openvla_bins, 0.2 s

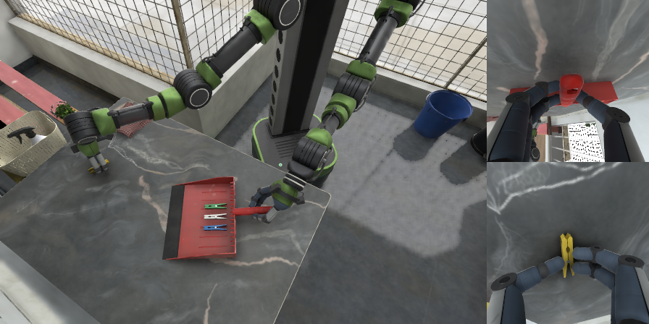R -520 19 898, -8 69 72, 70 55 -46, 9, tips 0 -13 128, 12 14 130, -12 13 130. L 39 148 756, -63 53 56, 2 74 -67, 17, tips 0 17 145, 12 -18 146, -12 -16 146. Camera 767, -1 -54 -84

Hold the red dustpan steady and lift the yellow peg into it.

137 128 118 127 120 118 0 128 128 128 128 128 128 128 128 128 128 128 128 128 128 128 3 128 128 128 128 128 128 128 128 128
